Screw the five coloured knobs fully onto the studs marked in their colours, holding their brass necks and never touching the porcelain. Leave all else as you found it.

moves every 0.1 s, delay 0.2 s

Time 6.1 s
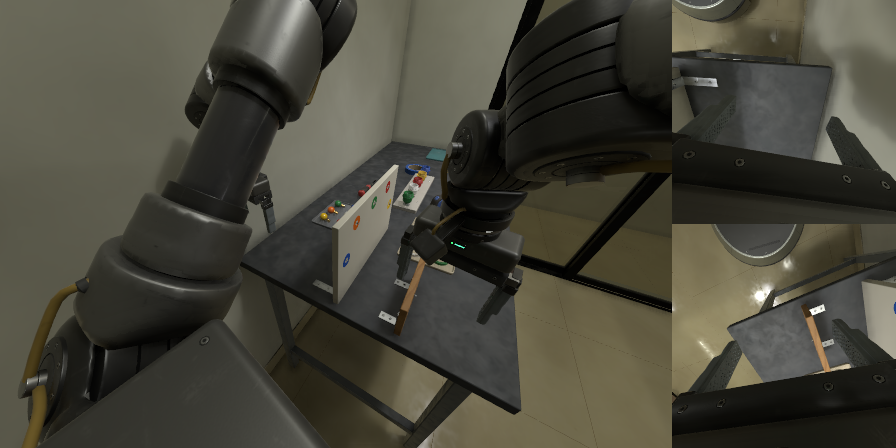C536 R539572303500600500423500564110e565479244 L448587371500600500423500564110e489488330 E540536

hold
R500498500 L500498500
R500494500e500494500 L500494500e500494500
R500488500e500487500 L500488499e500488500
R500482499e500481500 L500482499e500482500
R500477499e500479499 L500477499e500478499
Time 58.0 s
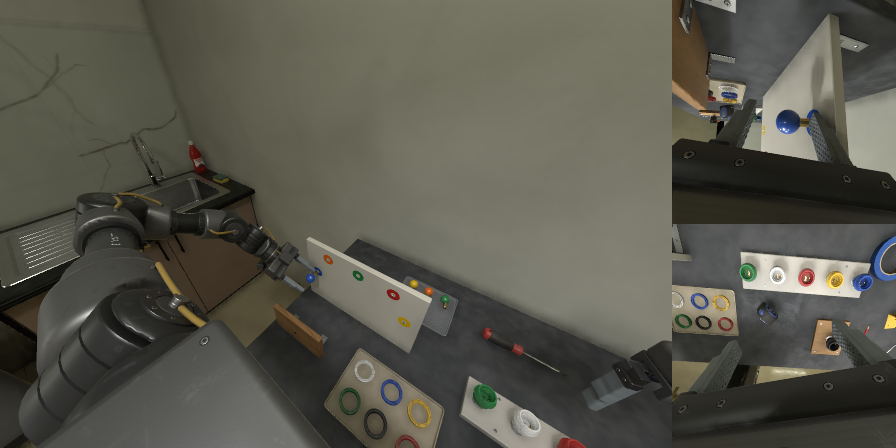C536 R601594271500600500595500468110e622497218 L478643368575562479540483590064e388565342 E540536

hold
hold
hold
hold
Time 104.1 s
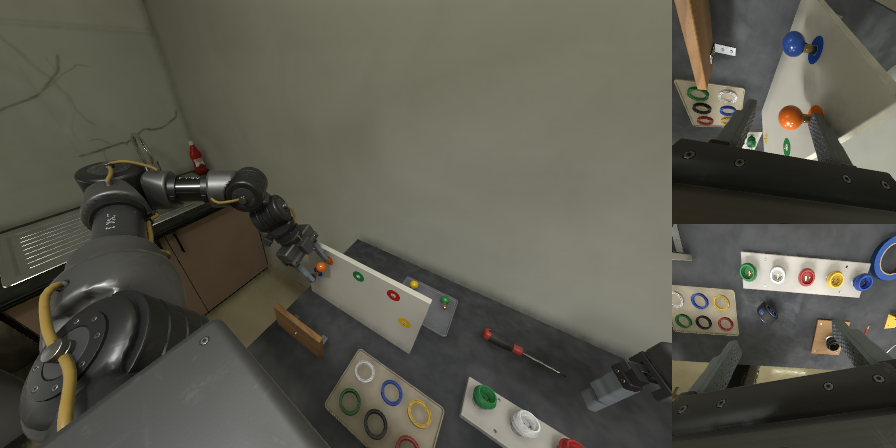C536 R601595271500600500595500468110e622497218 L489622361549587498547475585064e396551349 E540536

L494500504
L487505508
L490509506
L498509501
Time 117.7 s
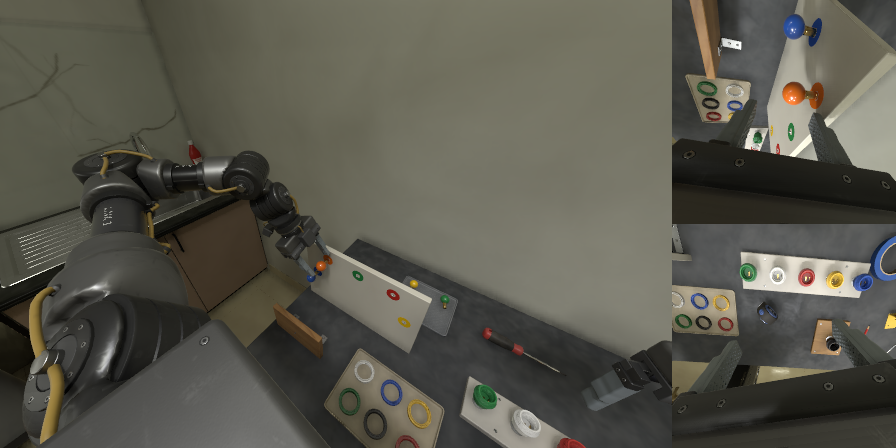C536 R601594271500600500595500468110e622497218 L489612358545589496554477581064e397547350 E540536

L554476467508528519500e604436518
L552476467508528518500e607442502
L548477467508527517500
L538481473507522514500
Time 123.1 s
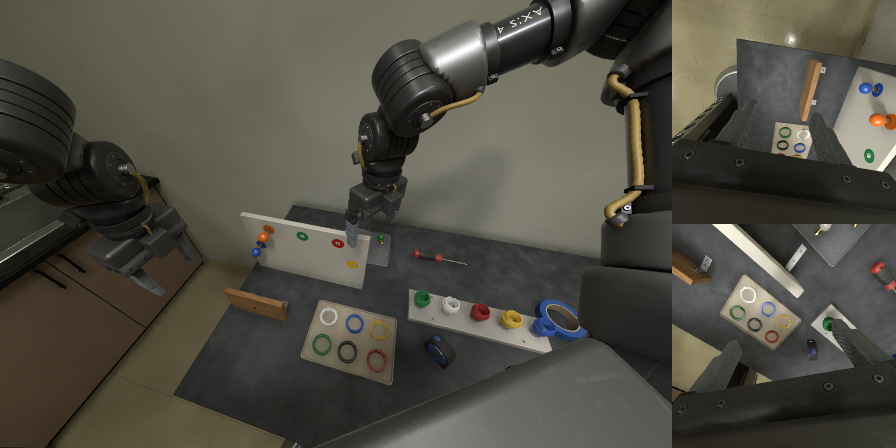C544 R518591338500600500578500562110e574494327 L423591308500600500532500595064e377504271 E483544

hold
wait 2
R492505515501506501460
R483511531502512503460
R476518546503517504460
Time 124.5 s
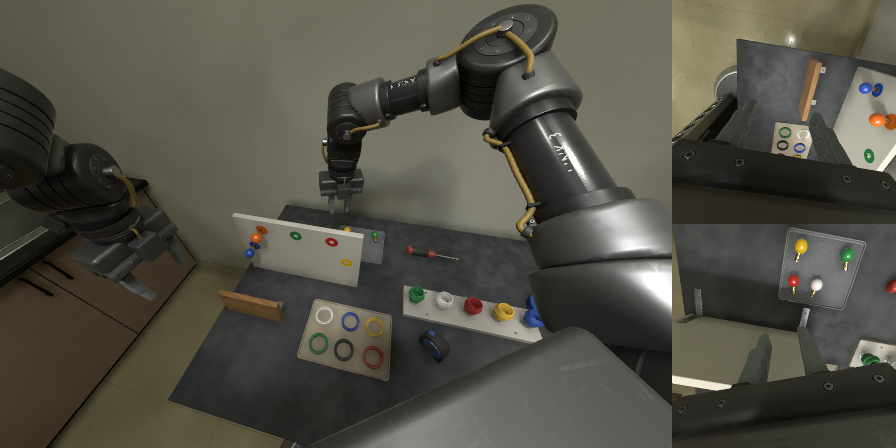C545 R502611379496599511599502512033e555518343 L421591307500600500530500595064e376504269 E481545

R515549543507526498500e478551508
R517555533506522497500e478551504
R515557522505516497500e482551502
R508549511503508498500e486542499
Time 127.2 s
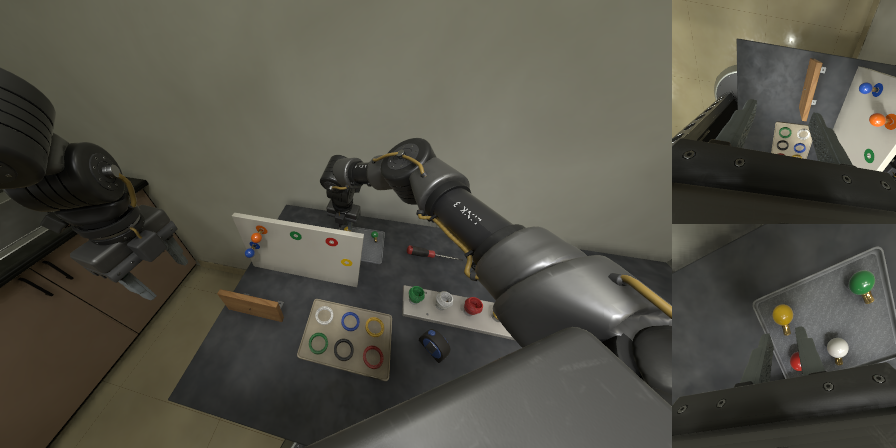C545 R509656404510597522592500462029e538561347 L421591307500600500530500595064e376504269 E481545

R500519500
R500513500
R500507499
hold
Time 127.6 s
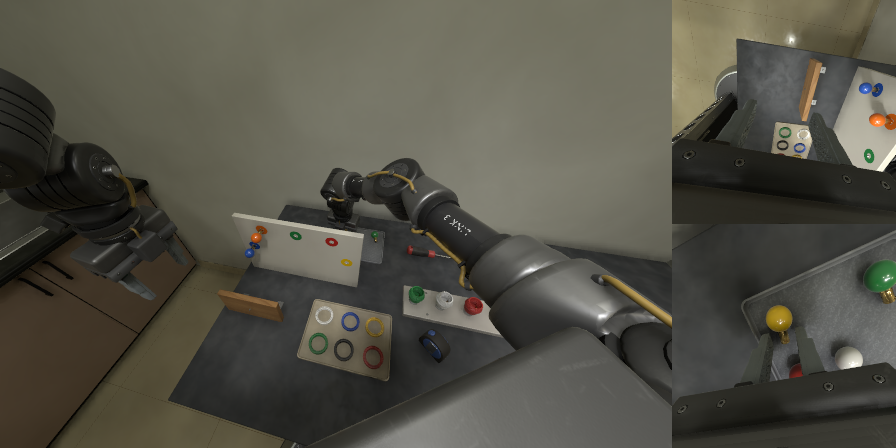C545 R509666404510597522592500461029e535569345 L421591307500600500530500595064e376504269 E481545

hold
hold
hold
hold
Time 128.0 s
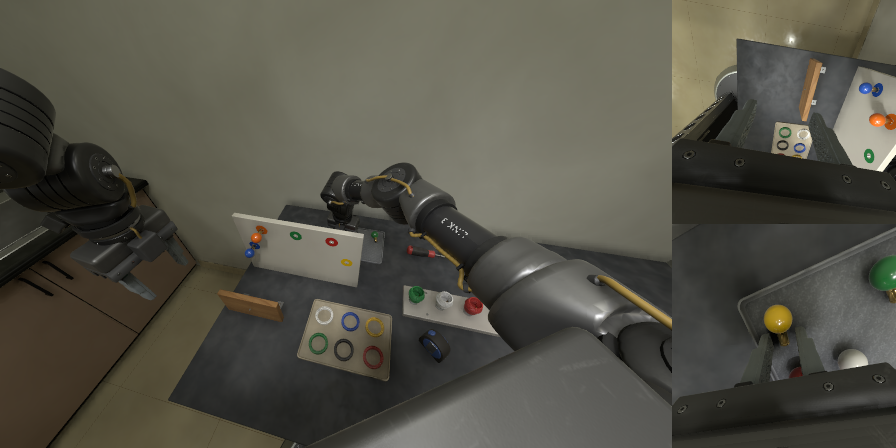C545 R509668404510597522592500461029e534571345 L421591307500600500530500595064e376504269 E481545

R500500499
hold
R501500501
hold
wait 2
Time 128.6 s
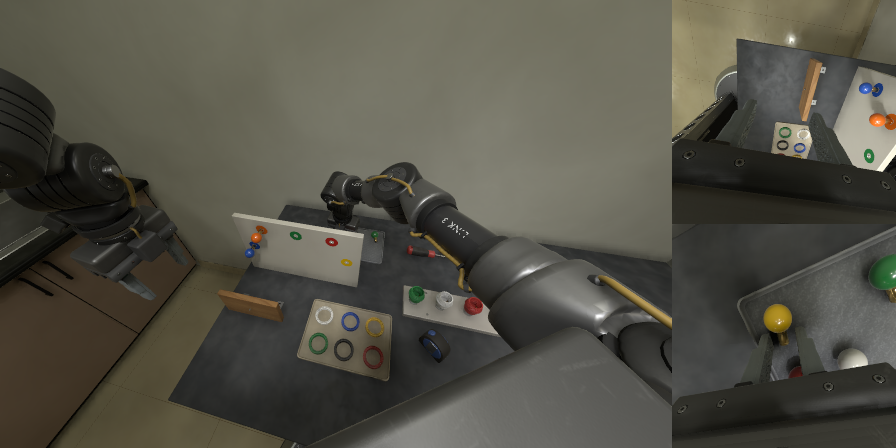C545 R509668404510597522592500461029e535571345 L421591307500600500530500595064e376504269 E481545

hold
hold
hold
R500500500500500500472
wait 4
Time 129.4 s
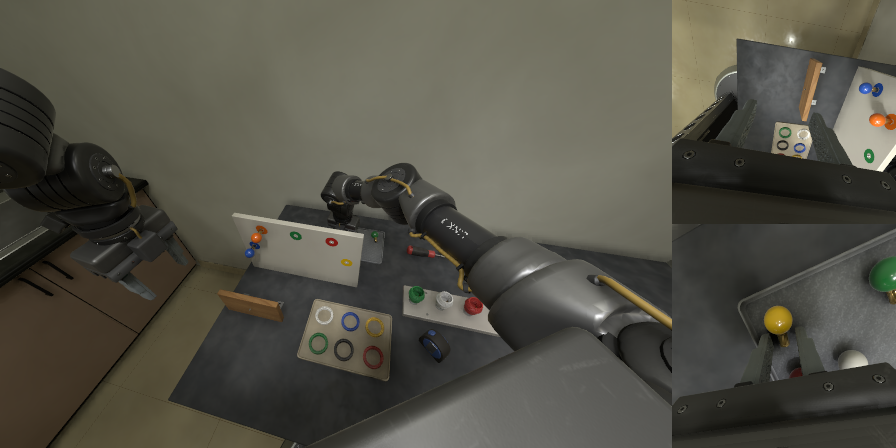C545 R510668404510597522592500461022e534571345 L421591307500600500530500595064e376504269 E481545

hold
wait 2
R500482500
R500462500
R500444500
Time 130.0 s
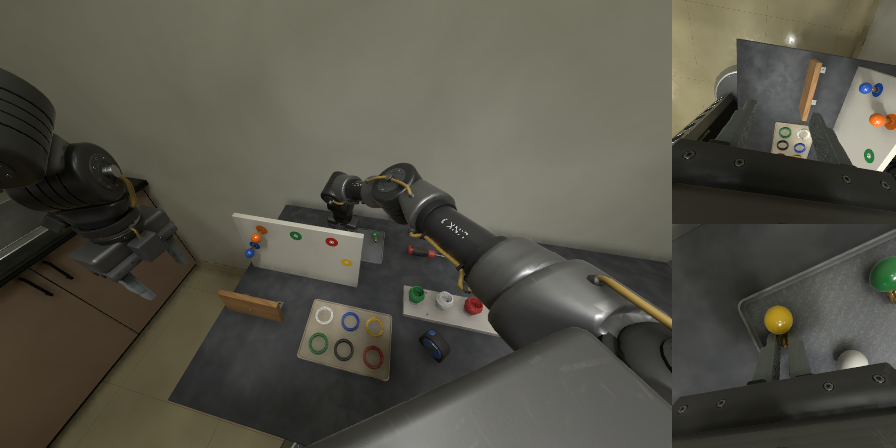C545 R510668404510597522592500461011e534571345 L421591307500600500530500595064e376504269 E481545

R499437496498502502500
R494437485493509508500
R488445472487517514500
R483455461481523519500
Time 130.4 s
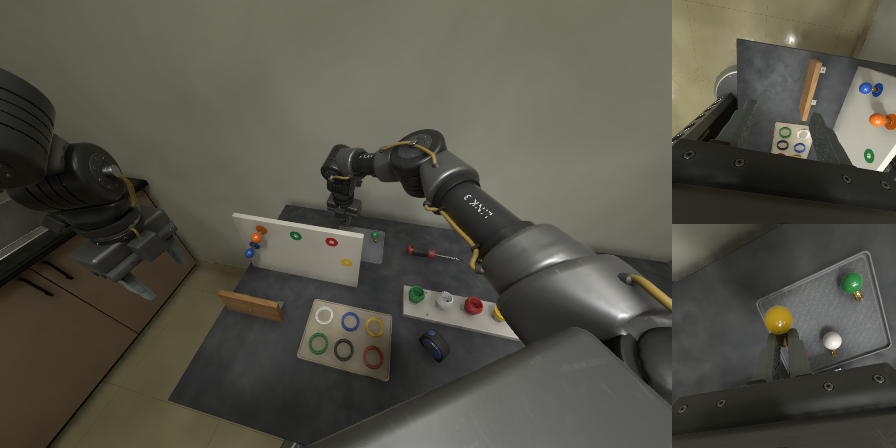C545 R509645403508597521591502459011e541555348 L421591307500600500530500595064e376504269 E481545

R481460455477527522500e538487502
R481458451474528522500e543486500
R484453449473527520500e545488498
R488448448472525516500e546489496
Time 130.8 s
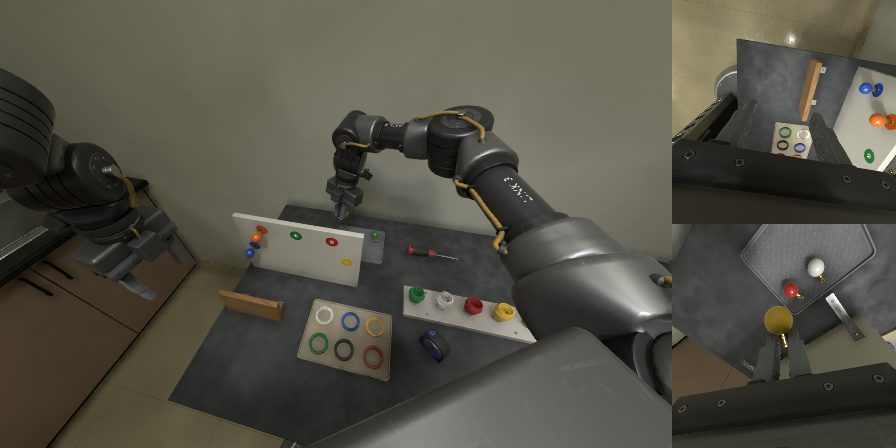C545 R502627387484599496570509430011e555545350 L421591307500600500530500595064e376504268 E481545

R492445448471524514500e546495494
R498447448470522511500
R504449447470521508500
R510455444469523505500
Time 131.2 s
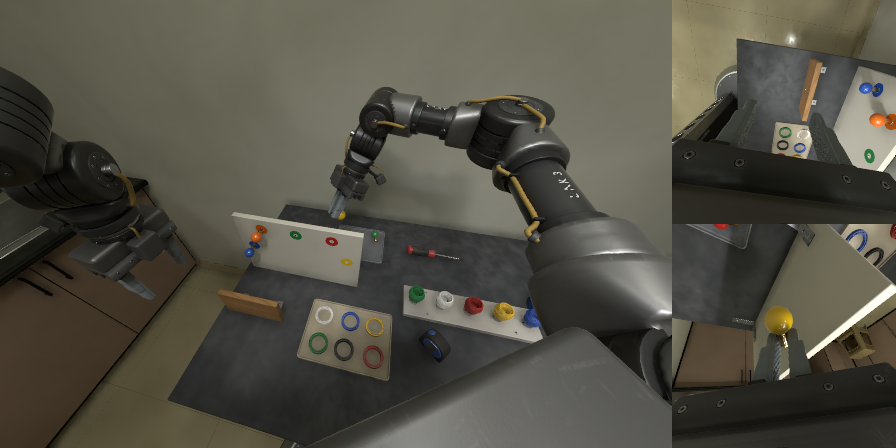C545 R497605367457586472541491409011e574540348 L421590307500600500530500595064e376504268 E481545

R514465444469525502500
R513484450469529501500
R509502459471533501500
R503518472474536501500
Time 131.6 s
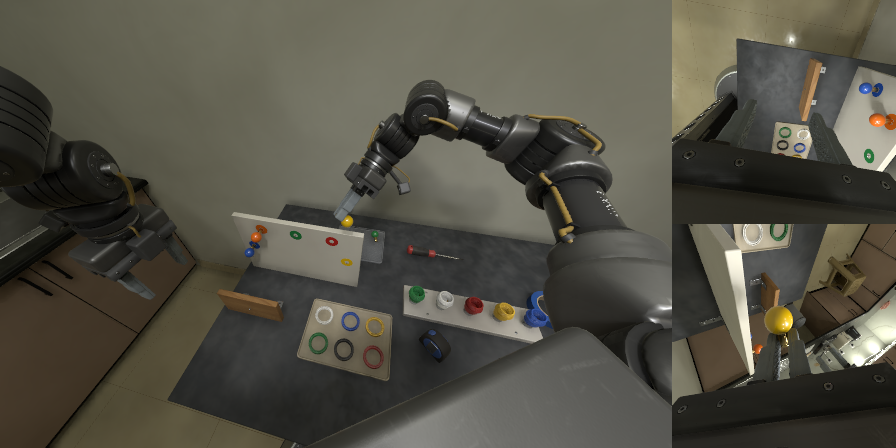C545 R501589344440568458511454412011e595548343 L421590307500600500530500595064e376504268 E481545

R499527483477538502500
R498530493478539504500
R500530499479539504500
R505530503479539504500
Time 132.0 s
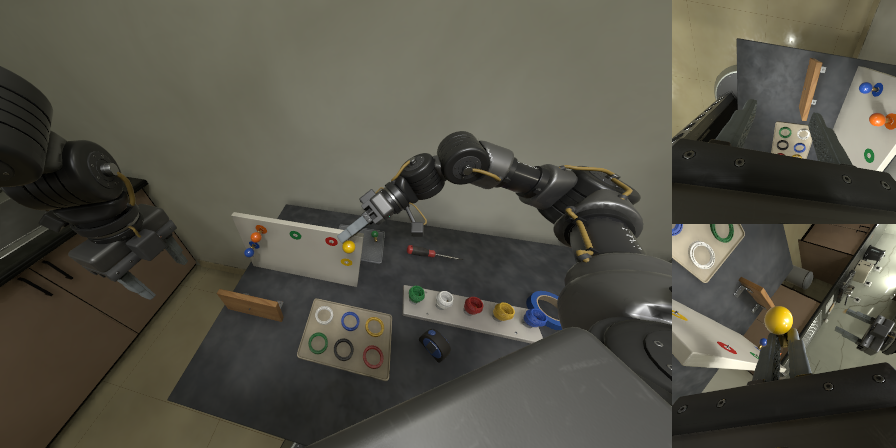C545 R502597334421554473472427437011e614565332 L421590307500600500530500595064e376504268 E481545

R509530505480539504500
R513531509480540503500
R513531513481537503500
R502526516487525502500e499514494
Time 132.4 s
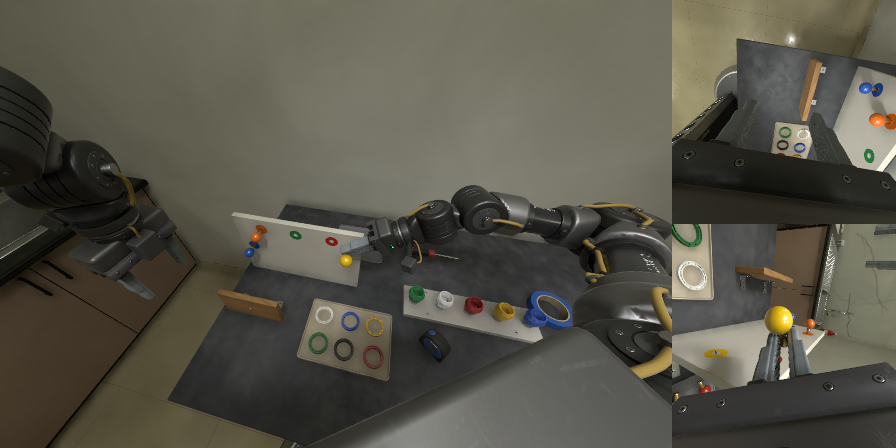C545 R504609336412546505453413482011e626575319 L421590307500600500530500595064e376504268 E481545

R491519517494511501500
R489511512498503500500
hold
hold
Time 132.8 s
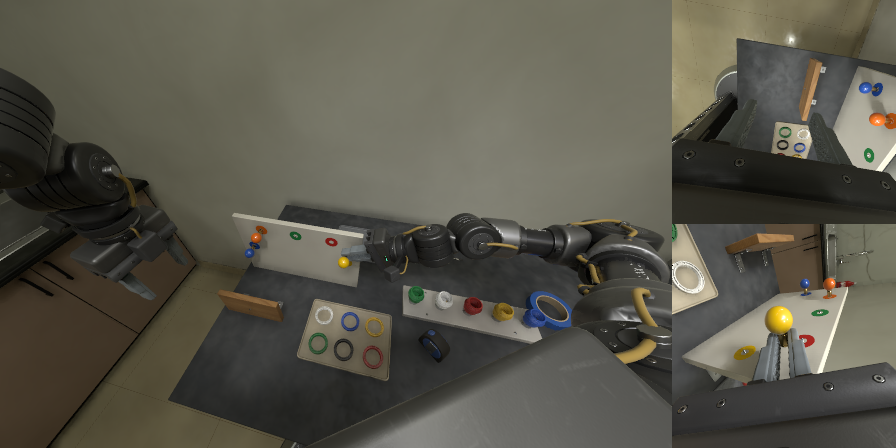C545 R504619342415547524454412510011e627582316 L421591307500600500530500595064e376504269 E481545

hold
hold
hold
R500506501
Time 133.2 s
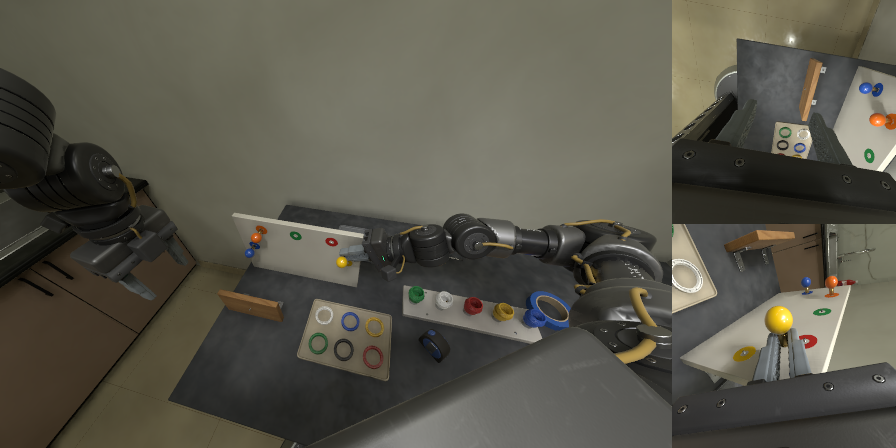C545 R504619343415547524454412510011e625583317 L421591307500600500530500595064e376504269 E481545

R501513500
R502519500500501500500
R502522500
R502524501
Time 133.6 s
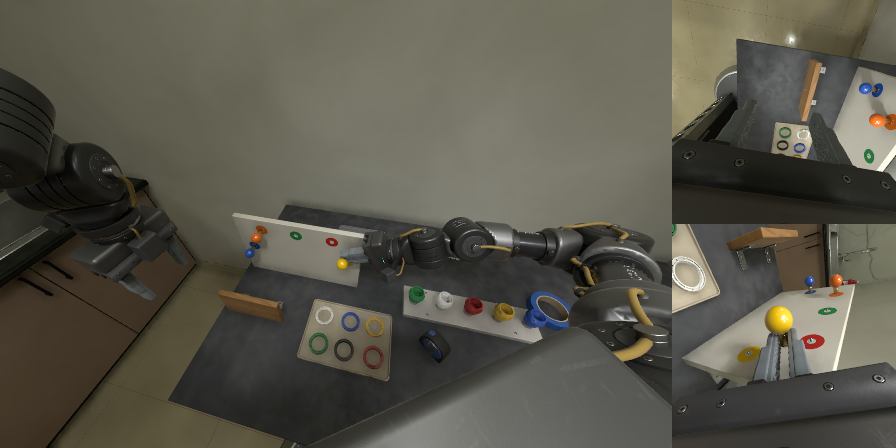C545 R504623343415547524454412510011e626584316 L422591307500600500530500595064e376504268 E481545

R502524501499500500500
R502524502
R502522503500501500500
R502515505
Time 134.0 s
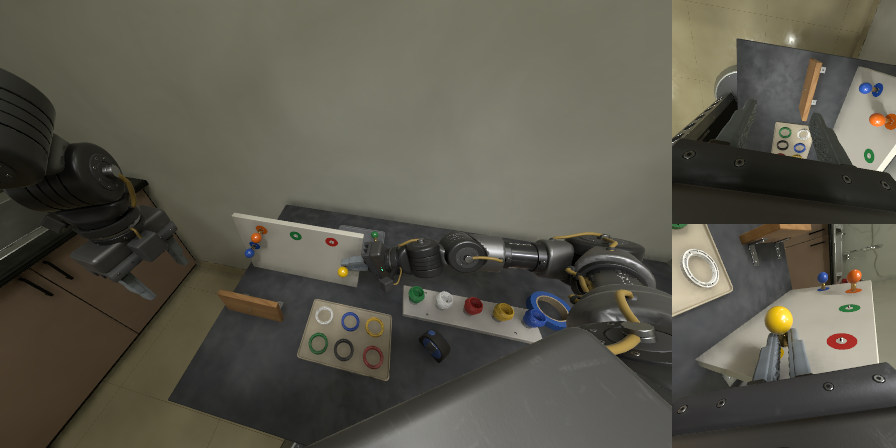C545 R505633343415547524454412511011e625589314 L421591307500600500530500595064e376504268 E481545

R502507507
R501502505
hold
hold
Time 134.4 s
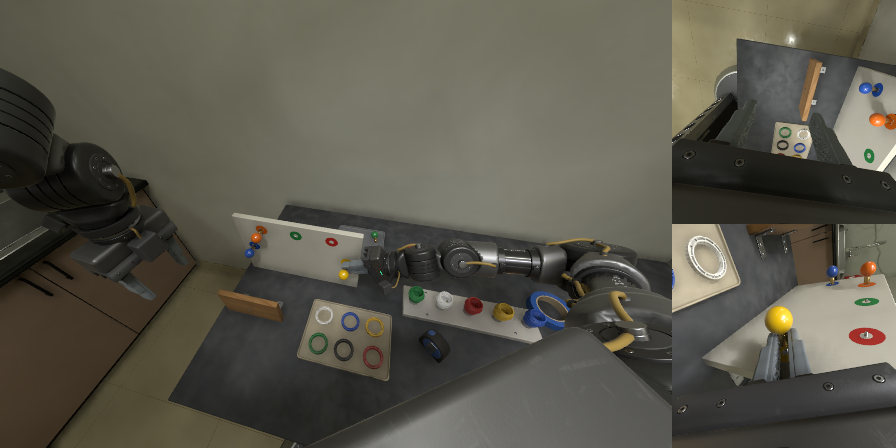C545 R506638345416547525454412511011e624592313 L421591307500600500530500595064e376504269 E481545

hold
R501499501
hold
R501500502
R500500502
R500500503500500502500
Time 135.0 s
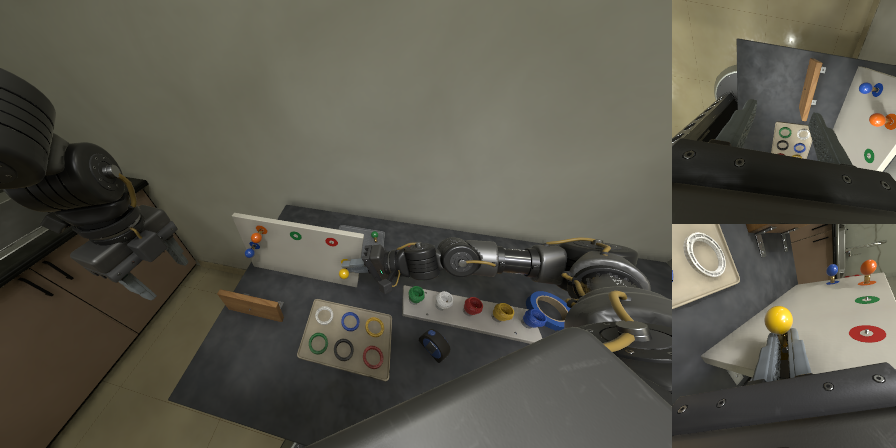C545 R506638346416547525454412511011e625591313 L421591307500600500530500595064e376504269 E481545

R500499503500500503500
R501499503501500506500
R500499503502500508500
R500499503503500512500
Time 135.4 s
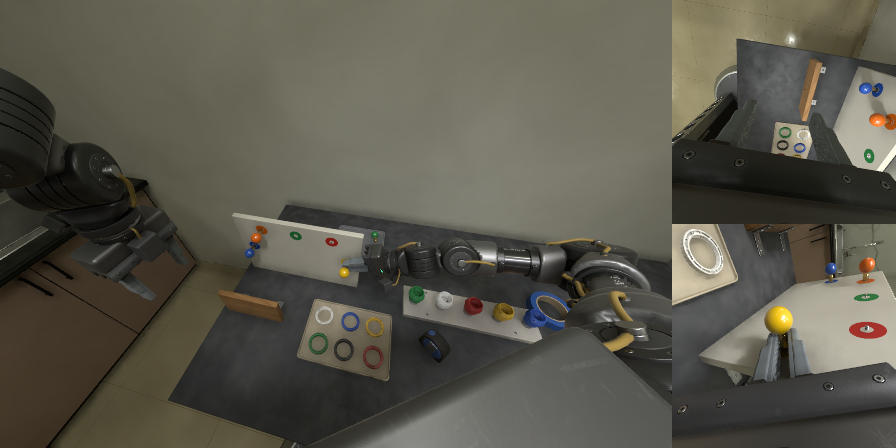C545 R506638347415545525456411511011e625592312 L421591307500600500530500595064e376504269 E481545

R500499503503501516500
R500499503504501518500
R500499503504501518500e496517490
R500499503504501518500
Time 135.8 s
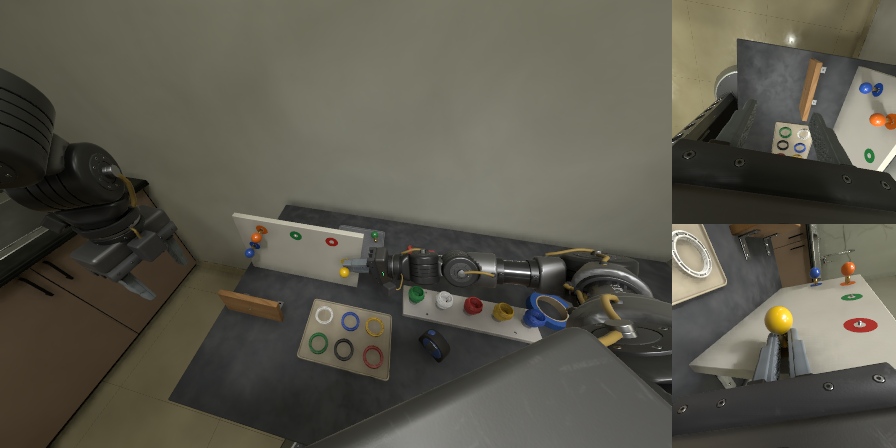C545 R506638347408530526471404507011e626596308 L421591307500600500530500595064e376504269 E481545

R500499503504501517500
R500499503503501511500
hold
hold
